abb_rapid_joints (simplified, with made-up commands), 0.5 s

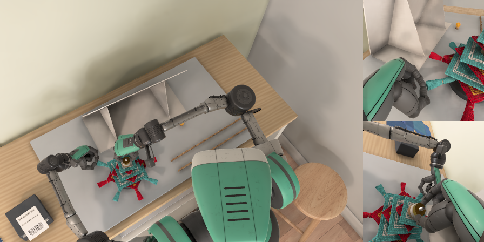R joints 117 14 -88 100 86 -61 32, 445 158 979, 1 -1 -100, 51 86 0, 11, tips 15 28 124, 15 64 125, 7 45 63, -10 43 56, -22 42 51. L joints 56 42 -23 74 97 -93 -23, 542 242 845, -44 -37 -82, -66 76 1, 0, tips 17 -39 106, 19 -51 107, 6 -44 68, -10 -41 61, -22 -40 55. Torso joints 168. Base. Camera -45 374 2261, 35 -33 -88, -57 -82 8
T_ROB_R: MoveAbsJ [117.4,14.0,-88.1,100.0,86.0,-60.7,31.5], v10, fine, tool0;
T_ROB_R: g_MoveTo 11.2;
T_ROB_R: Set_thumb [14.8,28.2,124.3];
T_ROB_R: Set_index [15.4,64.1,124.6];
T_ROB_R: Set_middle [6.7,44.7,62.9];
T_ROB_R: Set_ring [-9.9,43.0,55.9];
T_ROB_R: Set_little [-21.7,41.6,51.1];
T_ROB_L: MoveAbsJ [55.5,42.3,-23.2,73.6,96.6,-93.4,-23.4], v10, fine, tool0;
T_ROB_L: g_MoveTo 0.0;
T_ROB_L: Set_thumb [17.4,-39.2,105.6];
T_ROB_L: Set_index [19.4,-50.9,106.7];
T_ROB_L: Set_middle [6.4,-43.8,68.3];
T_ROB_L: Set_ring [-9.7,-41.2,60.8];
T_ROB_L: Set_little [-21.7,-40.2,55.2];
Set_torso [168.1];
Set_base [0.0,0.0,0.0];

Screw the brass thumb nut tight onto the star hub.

T_ROB_R: MoveAbsJ [117.4,13.8,-88.2,99.8,85.8,-60.6,31.7], v10, fine, tool0;
T_ROB_R: g_MoveTo 0.0;
T_ROB_R: Set_thumb [18.5,51.6,116.4];
T_ROB_R: Set_index [18.2,45.2,118.1];
T_ROB_R: Set_middle [6.7,44.2,63.3];
T_ROB_R: Set_ring [-10.3,42.6,55.9];
T_ROB_R: Set_little [-21.1,40.9,51.7];
T_ROB_L: MoveAbsJ [55.0,42.5,-23.1,74.5,96.7,-93.1,-23.0], v10, fine, tool0;
T_ROB_L: g_MoveTo 0.2;
T_ROB_L: Set_thumb [18.4,-47.7,101.1];
T_ROB_L: Set_index [20.9,-42.9,102.2];
T_ROB_L: Set_middle [6.4,-43.8,67.3];
T_ROB_L: Set_ring [-9.8,-41.3,59.7];
T_ROB_L: Set_little [-21.3,-39.9,55.5];
Set_base [0.1,0.1,0.0];
